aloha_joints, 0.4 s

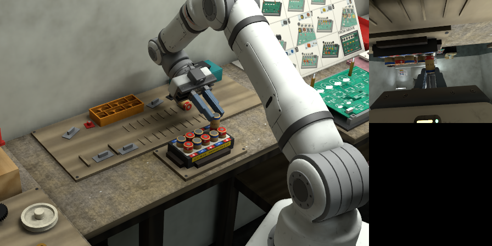R joints 32 58 77 -11 111 -8, 415 -272 80, -86 33 -38, -36 -93 0, 21. Torso joints 463. Camera -92 792 848, 40 -72 -56, -86 -51 5
[0.562, 1.018, 1.345, -0.196, 1.941, -0.144, 0.19, 0.463]

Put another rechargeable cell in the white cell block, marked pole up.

[0.561, 1.036, 1.339, -0.200, 1.933, -0.131, 0.10, 0.463]
